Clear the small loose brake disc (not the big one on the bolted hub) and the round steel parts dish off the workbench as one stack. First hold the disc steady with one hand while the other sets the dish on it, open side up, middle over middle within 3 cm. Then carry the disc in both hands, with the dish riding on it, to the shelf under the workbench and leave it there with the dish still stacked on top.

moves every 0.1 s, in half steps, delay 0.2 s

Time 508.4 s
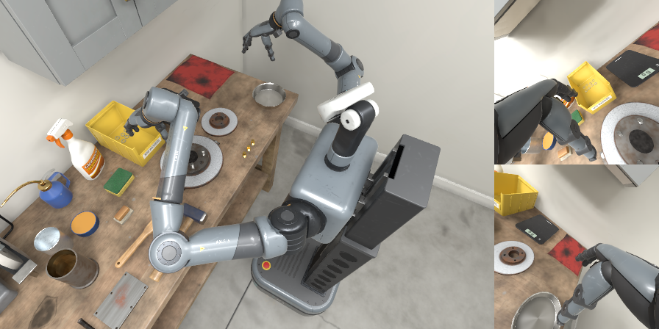C557 R508671488500600500413500549096t517487622i529606624m506607625r482607621e597683477 L423672390500600501587501451096t517513622i529394623m506393625r482393621e452667297

hold
R500496500 L500496500
R500488500e500488500 L500486500e500488500
R500476500e500476500 L500474500e500474500
R501464499e500464500 L501464499e500464500
R501454499e499456501 L501456499e500458500
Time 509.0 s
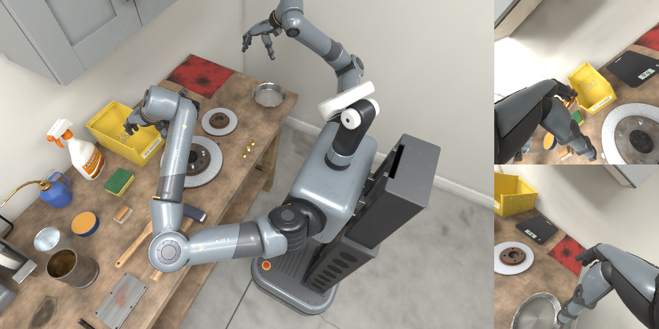C557 R508669488500600500413500549096t517487622i529606624m506607625r482607621e597682477 L423670390500600501587501451096t517513622i529394623m506393625r482393621e452666297

R500450500e499452501 L500450500e500456503
R500456500e499458501 L500456500e500460503
R500466500e500468500 L500466500e500468500
R500470500e500470500 L500470500e500468497
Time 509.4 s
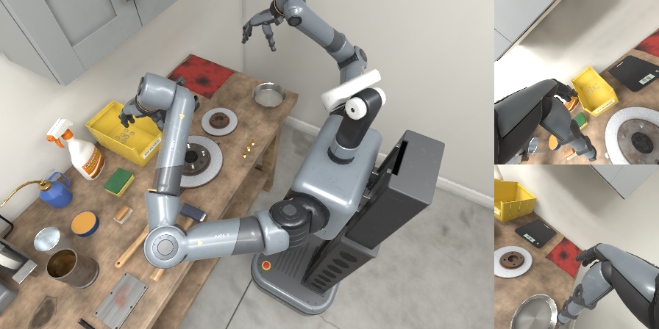C557 R508659488500600500413500549096t517487622i529606624m506607625r482607621e596673477 L423660390500600501587501451096t517513622i529394623m506393625r482393621e452657297

R500468500e500468500 L500468500e500466500
R500464500e500466500 L500466500e500468500
R500466500e500468500 L500468500e500470500
R500470500e500470500 L500470500e500470500
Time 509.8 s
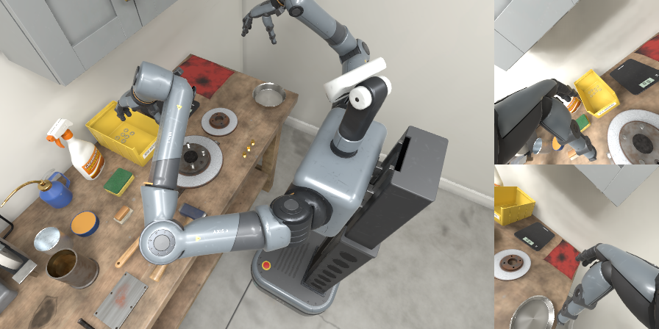C557 R508653488500600500413500549096t517487622i529606624m506607625r482607621e596665477 L423654390500600501587501451096t517513622i529394623m506393625r482393621e452650297

R500470500e500470500 L500468500e500470500
R501470499e500470500 L501468499e500470500
R501472499e501472499 L501472499e499472499
R500466500e500464500 L500466500e499464499
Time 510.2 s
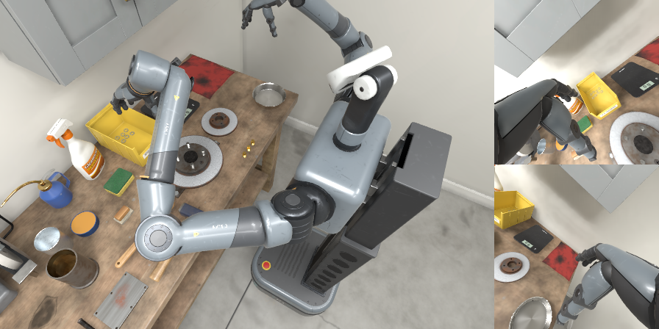C557 R508645488500600500413500549096t517487622i529606624m506607625r482607621e596658477 L423646390500600501587501451096t517513622i529394623m506393625r482393621e452643298

R499456499e500456500 L500456500e500456500
R500456500e500456500 L500456500e500456500
R500458500e500458500 L500458500e500458500
R500460500e500460500 L500462500e500458500
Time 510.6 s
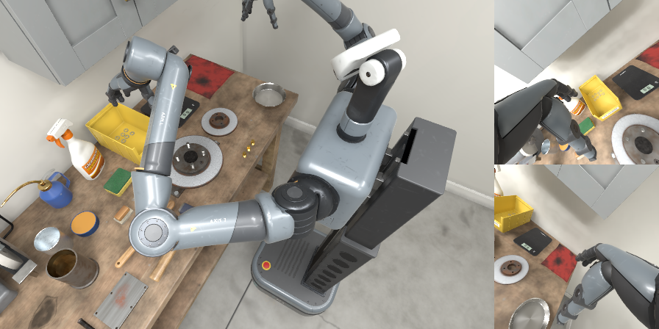C557 R508637488500600500413500549096t517487622i529606624m506607625r482607621e596651477 L423638390500600501587501451096t517513622i529394623m506393625r482393621e452635298

R500466500e501466499 L500468500e502462496
R500476500e503476497 L499478499e500472494
L501488499
hold
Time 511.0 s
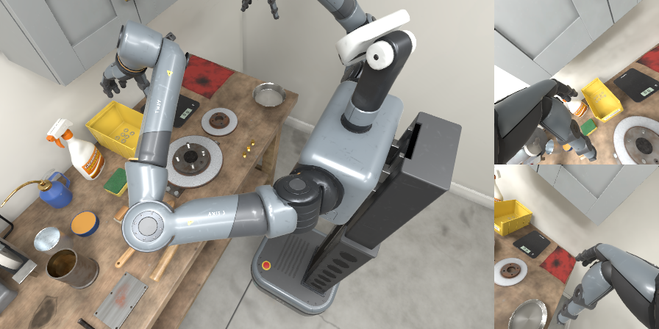C557 R508629488500600500413500549096t517487622i529606624m506607625r482607621e597642477 L423630390500600501587501451096t517513622i529394623m506393625r482393621e452626297

L500502500
R500498500
hold
R500500497t500502501i500498501m500498500r500498500 L503500500t500498501i500502501m500502500r500502500
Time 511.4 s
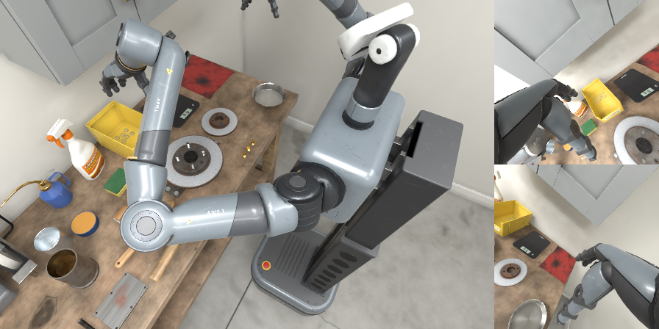C557 R508628488500600500413500549096t517487622i529606623m506607625r482607621e597641477 L423629390500600501587501451096t517513622i529394623m506393625r482393621e452625297

R493508493501498501500t500503501i500499501m500499500r500495500 L517512512506504497500t500493502i499507501m500508500r501508500
R482522490501496504500t500513503i500493502m500496500 L533530529511508495500t500489501i499511501m500512500r501512500
R472536485503496506500t500502501i500497501m500496500 L551550545519512491500t500489501i499512500m500512500r501512500
R464546479503496506500t500510502i500494501m500494500 L566562559524516488500t500488500i499511500m500512500r501512500
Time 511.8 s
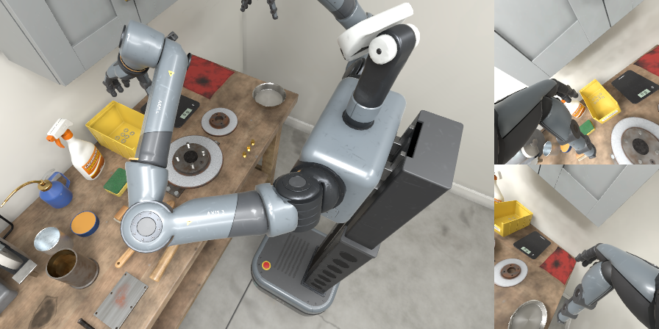C557 R507630487499600501412499548096t517490623i529604624m506606625r482603621e597641477 L426631392501600504586501449093t517508623i528400625m506398625r483399621e452625297

R460550478501494507500t500496499i500503499m500499500 L573568563526518487500t500489500i499512500m500512500r501512500
R461550476503492509500 L574570565526518487500t500489500i499512500m500512500r501512500
R461550476503494509500m500501500 L574570565526518487500t500488500i499512500m500512500r501512500e504558507
R461550476503494509500 L576570566526518487500t500489500i499512500m500512500r501512500
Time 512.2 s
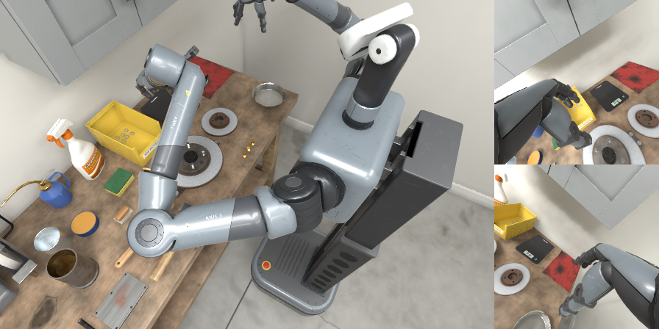C557 R499640483494600502411494545087t517495624i528597626m506601625r482602621e596646476 L440645405511597520580503440062t517493624i527415625m506414625r484415621e452636297

R460550475503494509500 L574570565526518487500t500491500i499511500m500512500r501511500
R458550476503494509500 L573570563526516487500t500491500i499505500m500505500r500505500
R460550478503494509500 L576572560526514484500t500499500m500501500r500504500
R461550476503494509500 L579574558526508481500t500493498i500506499m500503499
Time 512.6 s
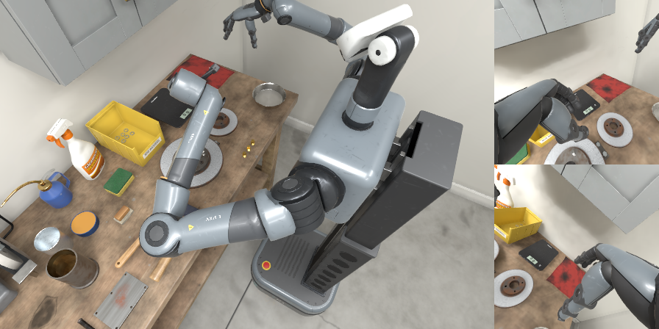C557 R490651478488599504409488541092t517492623i528599626m506602625r482602621e595652475 L457660420524591535571508430034t517481624i526430625m506429625r485429621e453650300

R461550476503492509500 L584574542522496471500t500499500i500502500m500502500
R461550476503492509500 L588574524517484459500t500496500i500502500m500501500
R461550476503494509500 L587570508513472452500t501487497i499506498m500504499
R463552475503494509500 L581566498510466449500t500499500i500500499m500501500
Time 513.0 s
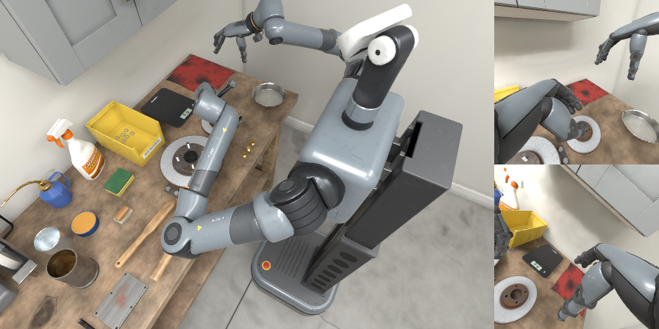C557 R481662473483598505408482535092t517492623i528599626m506602625r482602621e593657474 L475675432540577549572507431027t517476623i525433625m506431624r486432621e459668305

R465552478504494507500 L579562494507466449500i500497501
R465554481504496507500 L582560494506466451500
R467556482501496507500 L582562494506464451500i500498501e612574488
R469558482501496507500 L581562495507464449500e621564483
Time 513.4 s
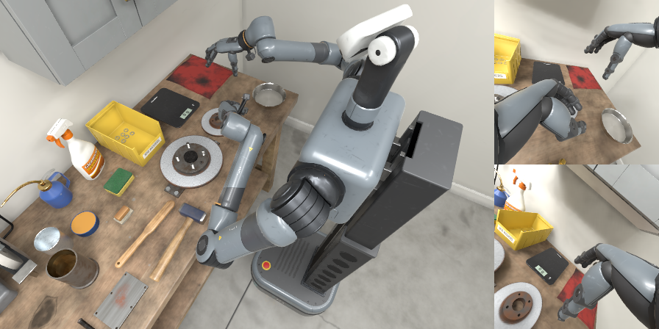C557 R472673468477597507408476531092t517492623i528599626m506602625r482602621e590664473 L493689432551555565584481450024t517473623i525433625m506433624r486432621e477690304

R472560482503496506500 L582562494506466448500e631554481
R474562484501496504500 L584562493506466448500e638540480
R475560485501496504500 L585562494507466449500e642526479
R475562485501498504500 L585562494506466451500e646510478
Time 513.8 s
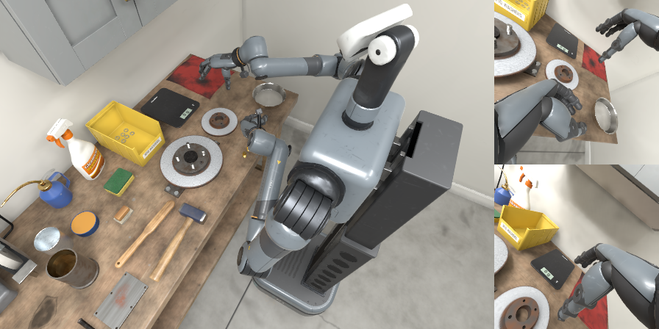C557 R466686464473596508408472528092t517492623i528599626m506602625r482602621e587671469 L511702431549532581582450470025t517474623i525432625m506432624r486432621e503704301

R475562485501498504500 L578564490504466449500e642494476
R475562485501496504500 L568570482506466448500e632480472
R474562486501496504500 L539580463506466451500e607472457
R474560486501498504500 L509584445506470456500
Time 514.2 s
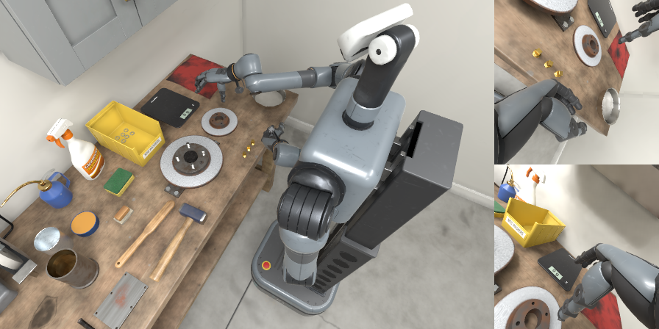C557 R460700461470595508408469525092t517492623i528599626m506602625r482602621e585678465 L527715430535512593562423487025t517474623i525432625m506432624r486432621e534707296

R476552487501498504500 L488574440504478466500e559468455
R482540490 L478554450502486479500e541476470
R492520494 L484532471499492490500e516488485
R499506499 Le503496494
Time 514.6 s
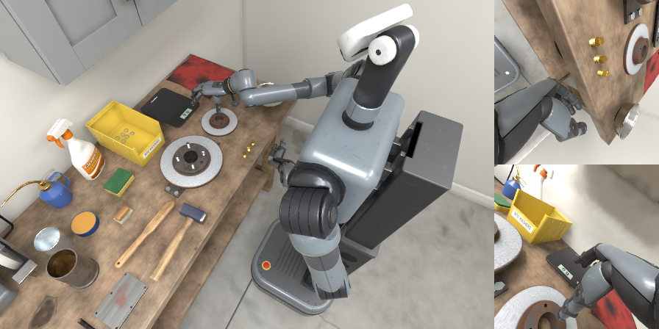C557 R455712458467594508409466523092t517492623i528599626m506602625r482602621e582685459 L528731419517500598539408493025t517474623i525432625m506432624r486432621e553700286

L499500501500500500500
hold
hold
R500512500
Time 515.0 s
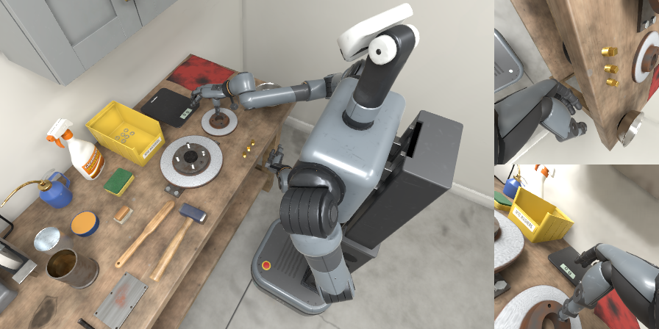C557 R454714458467594508409466523092t517492623i528599626m506602625r482602621e581686458 L527733417515500599537407494025t517474623i525432625m506432624r486432621e555699284

R504526502
R506538500 L500500500
R506540500
R503536500
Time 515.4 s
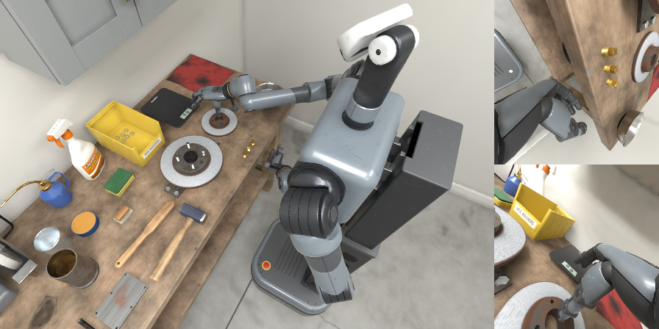C557 R454717458467594508409466523092t517492623i528599626m506602625r482602621e582687457 L527733417516500599537407494025t517474623i525432625m506432624r486432621e555699284

R504526502
R514512500501496501500
R528504498500492500500
R547500497500486500500
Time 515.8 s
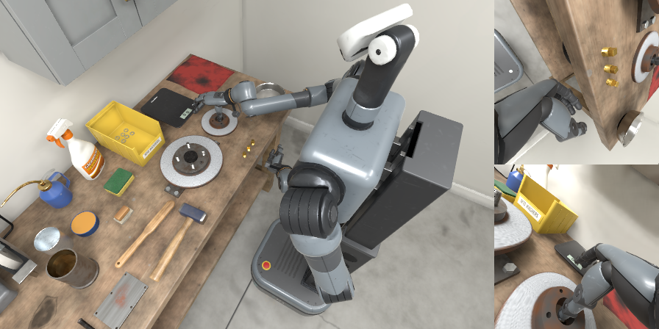C557 R456724458467594508409466522092t517492623i528599626m506602625r482602621e583690455 L527733417516500599537407494025t517474623i525432625m506432624r486432621e555699284

R562500496500480500500
R575502492500476500500t498493498
R582502488499472499500t498492498
R584502484499470499500t498490497
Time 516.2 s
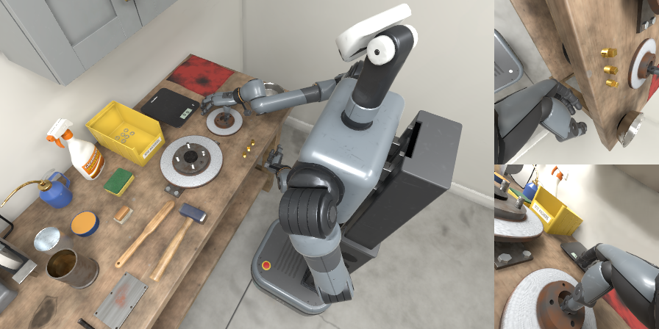C557 R465724457465594504407465511086t518498625i528599626m506602625r482602621e592685458 L526733417516500599537407494025t517474623i525432625m506432624r486432621e555699284

R583502483499470499500t499490497
R581502478499472499500t499490497
R581502476500472497500
R580502471499470499500t500491497
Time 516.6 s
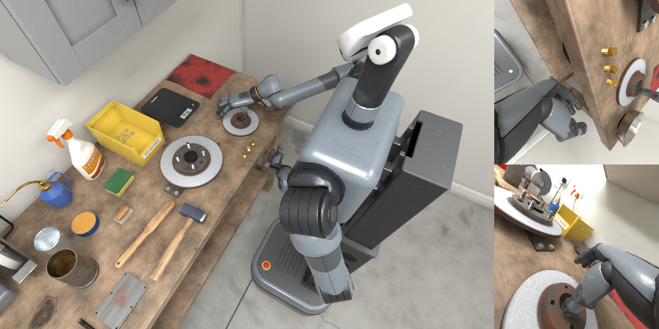C557 R480724454465594498407465493089t516495624i528599626m506602625r482602621e606669465 L527733417516500599537407494025t517474623i525432625m506432624r486432621e554699284

R579502470499470499500t501493498
R577502468499472499500t502494498
R575502468499474499500t503494498
R559502475499478499500t503495498
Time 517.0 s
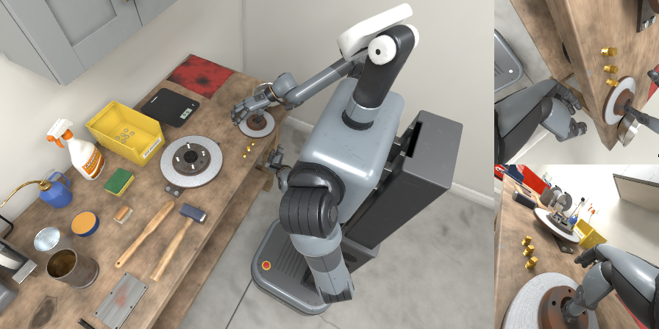C557 R499724447467594490411466471094t514490623i528599626m506602625r482602621e613649469 L527733417516500599537407494025t517474623i525432625m506432624r486432621e555699284

R543502479499484499500t504495498
R543502479500484500500t504497499
R549502476500482500500t504498500
R537502481499488499500t504499500
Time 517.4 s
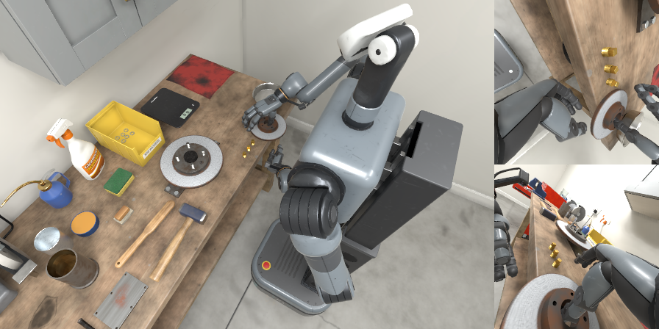C557 R509724443469594485416466458094t515490622i528599626m506602625r482602621e614635471 L527733417516500599537407494025t517474623i525432625m506432624r486432621e555699284

R516502491t505500500
Rt504502501
Rt505502501
Rt504502501
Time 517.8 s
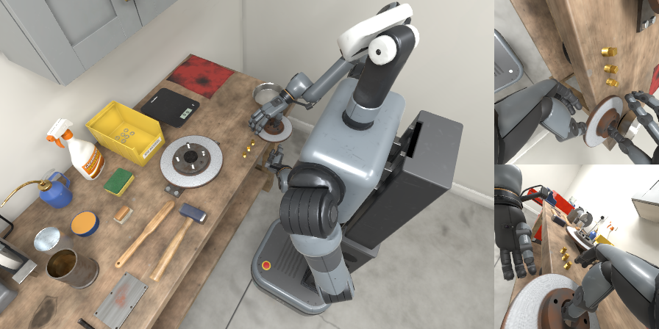C557 R516724439471594482420466451092t516492622i528599626m506602625r482602621e613629470 L527733417516500599537407494025t517474623i525432625m506432624r486432621e555699284

Rt503502500 L501500501
Rt502502500 L500498514
L499494528
L500494541
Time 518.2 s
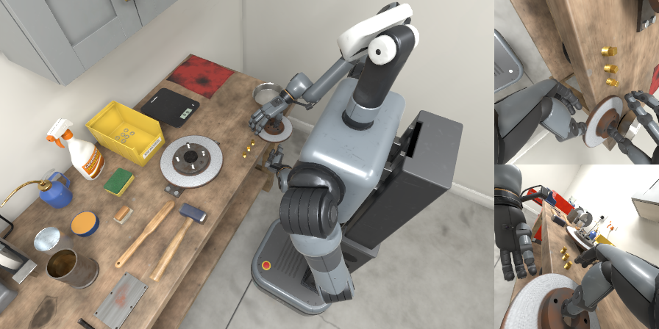C557 R516724439471594482420466451090t519495623i528600626m506602625r482602621e613629470 L527733418516500599537407494025t517474623i525432625m506432624r486432621e555699285

R500496500t501501500 L503496547
R496480501t500501500 L503496541
R496462504500502500500t498506502i500500499m500497500r500497500 L505498528t500497500i500504500m500502500r500503500
R501454510501504501500t498511501i500495499m500492500r501492500 L502498514t500495500i499506500m500505500r500505500
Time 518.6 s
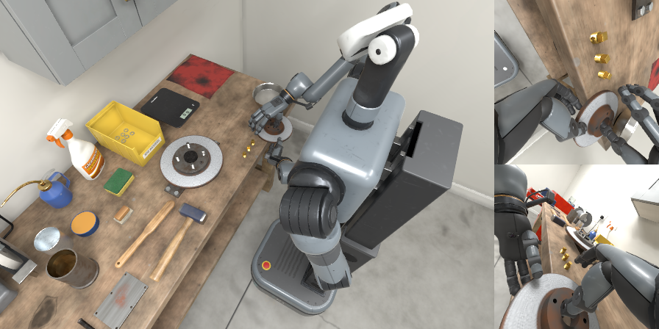C557 R516724439471594482420466451089t519495623i528600626m506602625r482602621e613629470 L527732425516500599537407494025t517474623i525432625m506432624r486432621e555701292

R508456514500508500500t498513500i499492499m500488500r501488500 Li499506500r500505500
R511458514499510501500t499508499m500488500r501488500 Lt500496500i499506499m500505500r500505500
R514458517500510503500t499508499i499492499m500488500r501488500e451396477 L499498499t500496500i500501499m500505500r500505500
R519472526500514503500t500510500i499489500m500488500r501488500e422392472 Lm500505500r500505500
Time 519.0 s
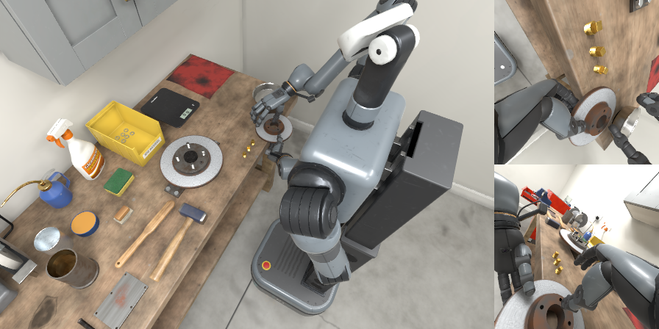C557 R516714441470594483418465455068t517508624i528592625m506592625r483592621e611616469 L527732429516500599537407494016t517470623i525437625m506437624r486437621e556701296

R524490532500518503500t500512500i499488500m500488500r501488500e378398469 Lt500496500m500505500r500506500
R524500532500520503500t500510500i499488500m500488500r501488500e364426469 Lt500496500m500505500r500506500
R523502533501522501500t500508500i499488500m500489500r501490500e390458474 Lt500496500i500501500m500505500r501506500
R526500536500522503500t500502500i499493500m500495500r500495500e441482484 Lt500499500m500500499r500501500
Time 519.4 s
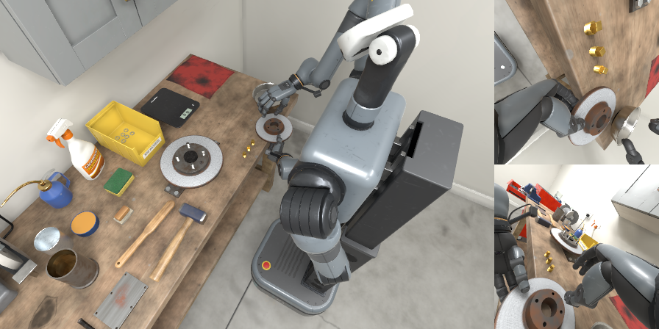C557 R521709447465593486415463464042t517519624i527579625m506577625r485576621e593593463 L527732429516500599537407494010t517466623i525436625m506443625r487444621e556702296

R538500549500528506500t500502500i499494500m500497500r500497500 Lt500495498i500503499m500501499
R556504574498540507500i500498500e556510510 Lt501491497i500506498m500502498
R567510586500550508500t500506499i500496499m500497499e589522515 Lt501490496
R569518588498552510500t500501500i500498500m500499500e576530517 Lt501491497i499506498m500504498
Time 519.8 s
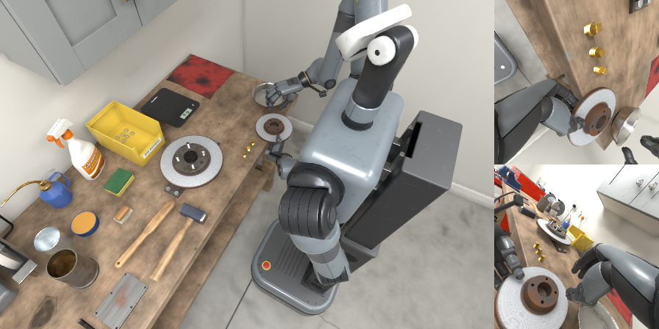C557 R527709457460592493410460481029t517524624i526569625m506569625r485569621e580588460 L527732429516500599537407494008t517465623i525437625m506444625r487446621e556702296

R563520578498546507500t500504499i500497499m500499499 Lr500501500
R549516564500538506500t500499500i500501500m500501500
R530510541500526503500i500501500 Lm500503499
R512504516 L501498499
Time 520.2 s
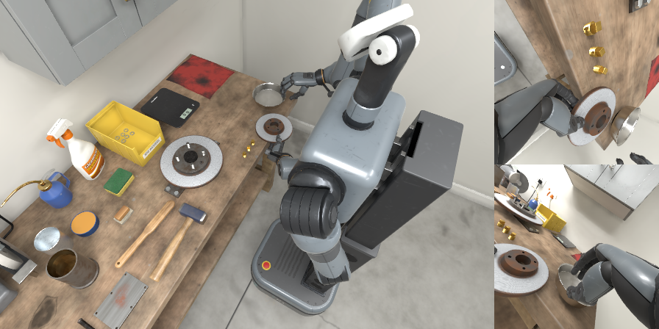C557 R541712476455589507412454514022t517528623i525566624m506567624r486568621e594593463 L527732430516500599537407494006t518464623i525437624m506444624r487446621e555702296

R503500503
hold
hold
R492516500t500501500r500499500
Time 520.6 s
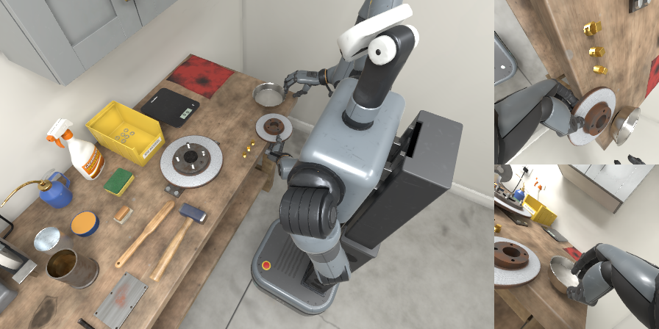C557 R544713480455589511414453521025t517526623i525567624m506568624r486568621e596595464 L527732429515500599537407494007t518464623i525437624m506444624r487447621e556702296

R483534499t500506499i500497500m500499500
R479548501t500501500i500499500m500500501r500499500
R474550502t500507499i500496499m500498500
R477542502t500498501i500501500m500499500
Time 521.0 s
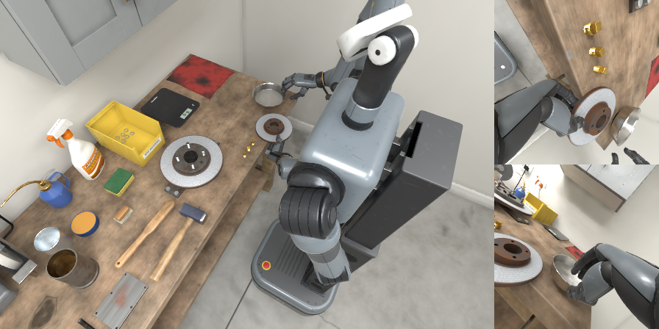C557 R542718480455589511414454521021t517529623i525566624m506567624r486567621e600599465 L527732429515500599537407494007t518464623i525437624m506444625r487447621e556702296

R486528502
R493514501
Rt500498500
hold
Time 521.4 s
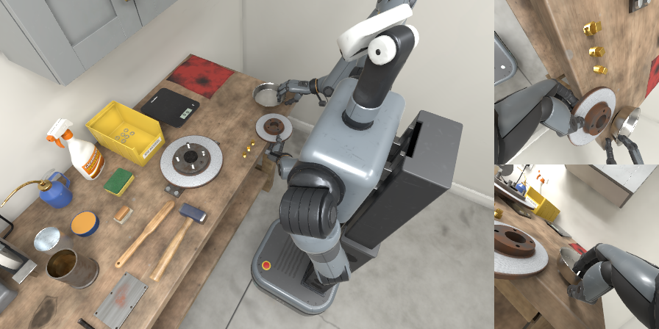C557 R538727481455589511414454521021t517528624i525566624m506567624r486567621e609611468 L527732429515500599537407494007t518464623i525437624m506444625r487447621e556702296

Rt500503500i500498500m500497500r500497500
Rt500505500i500496500m500495500r500495500
Rm500495500r500495500
Rt500505500i500496500m500495500r500495500
Rt500504500i500496500m500495500r500495500
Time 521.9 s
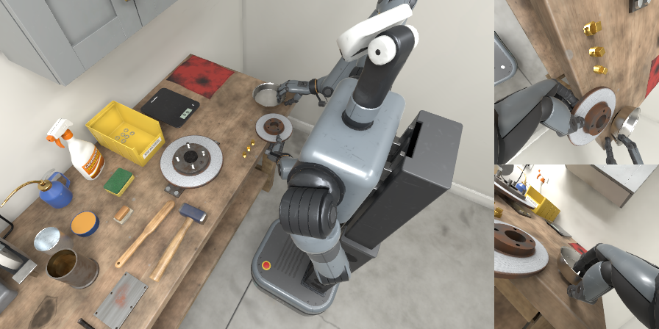C557 R537727481455589511414454521020t517529624i525565624m506565624r486565621e610612468 L527732429516500599537407494007t518464623i525437624m506444625r487447621e556702296

Rt500504500i500496500m500495500r500495500
Rt500504500i500496500m500495500r500494500
Rt500504500i500496500m500495500r500499500 Lt499492498
Rt500505500i500496500m500495500
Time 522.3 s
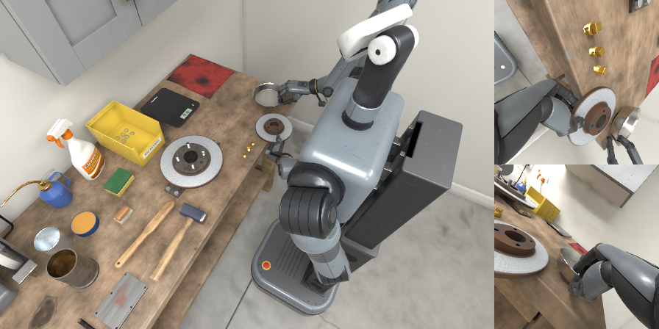C557 R537727481455589511414454521008t517535624i525560624m506558625r486559621e610612468 L527732429516500599537407494007t518463623i525437624m506444625r487447621e556702296

R501500499t499500500i500495500
Rt501512496i499494498m500497498r500497499
Rt503525489i499487494m500493496r500495498
R501500499500500503500t505535481i499482490m500491494r500494498
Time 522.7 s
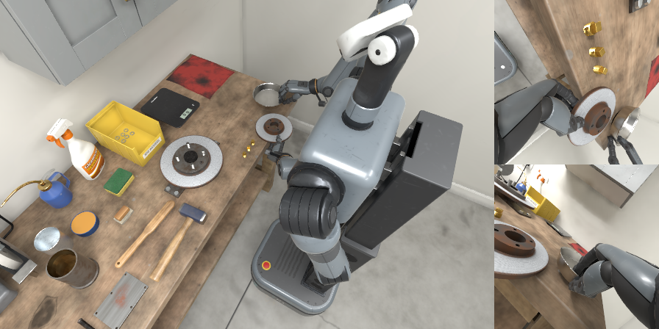C557 R537726481455589511414453521001t517537624i524557625m506553625r486558622e610612468 L527732429515500599537407494007t517463623i525437624m506444625r487447621e556702296

R501492499503500509500t505533482
R500482500504500513500t505533483i498481491m500490495
R501474499505500520500i498480491m500489495
R502468496506500527500r501493497
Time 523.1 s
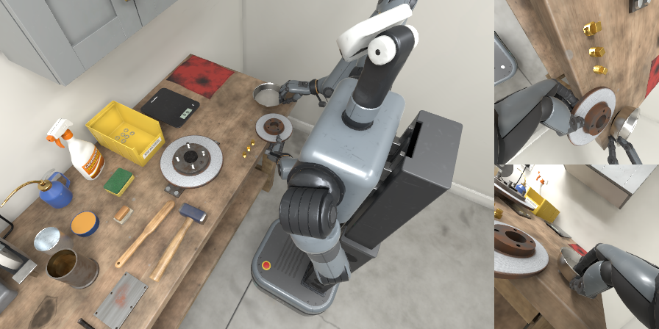C557 R537726480453587512415451521000t517541623i524556624m506553624r487557621e610613468 L527732429516500599537407494007t517463623i525437624m506444625r487447621e556702296

R503462483508498531500
R507462469508494531500
R510472441505488523500t505531484i498478490m500489494
R514484418502484511500
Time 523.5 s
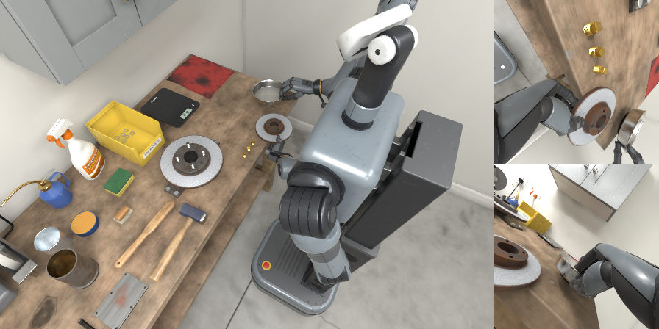C557 R537719479438577515425436518000t517541623i524557625m506553625r487557621e611614468 L527732429516500599537407494007t517463623i525437624m506444625r487447621e556702296

R513492408500482506500
R513496411500480503500
R512498428501484501500
R509498445501488501500
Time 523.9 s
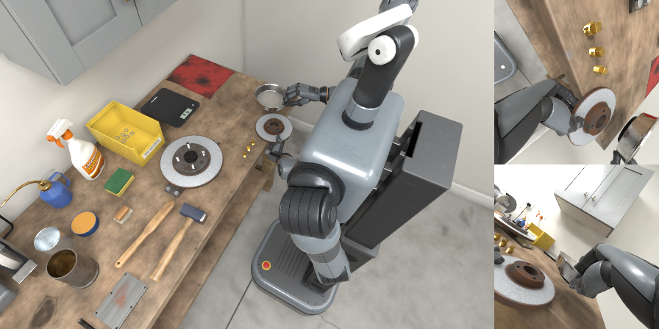C557 R540715463429570509430429509000t517541623i524557625m506553625r487556621e612614468 L527732429516500599537407494007t517463623i525437624m506444625r487447621e556702296

R509498442499488501500
R510498438499486501500
R507498458
R503498486501496501500
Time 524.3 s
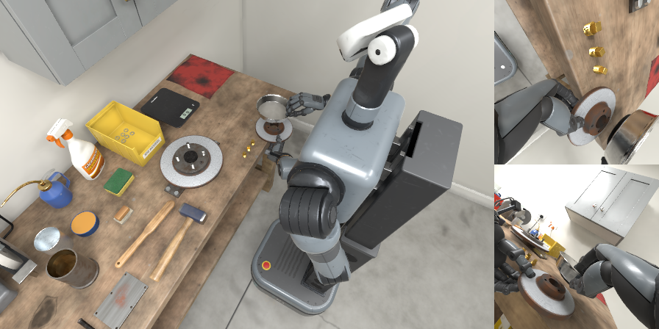C557 R542715449429570502430429502000t517541623i524557625m506553625r487556621e613615467 L527732429516500599537407494007t517463623i525437624m506444625r487447621e556702296

hold
hold
R500510500
R500522497
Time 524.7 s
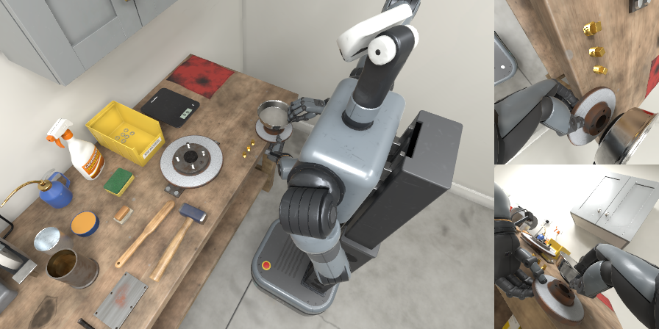C557 R543715444429570499430429498000t517541623i524557625m506553625r487556621e614616467 L527732429516500599537407494007t517463623i525437624m506444625r487447621e556702296

R501522499
R500518500t503524489i499483492m500492495r500495498
R500512500t501508497i500494498m500497499r500498499
Rt500499500i500501500m500501500r500501500
